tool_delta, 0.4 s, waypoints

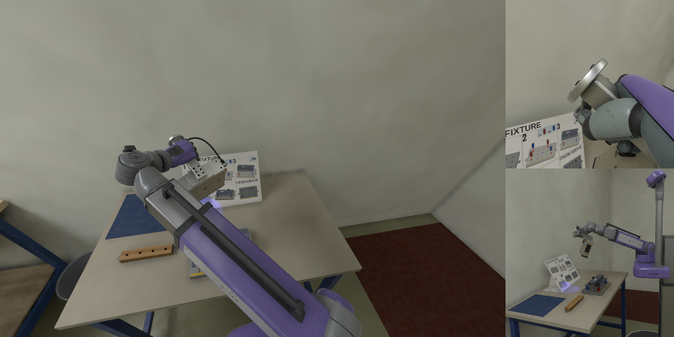R -229 385 541, 2 79 61, 66 -47 58, 0, tips 36 67 100, 19 32 74, 6 28 73, -8 26 70, -19 29 65. Base. Head -16 39. Camera 840, 0 63 77, 100 0 0

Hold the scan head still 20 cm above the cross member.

R449479509514473484500t498507495i500499500r500500498l503501497 B500500500
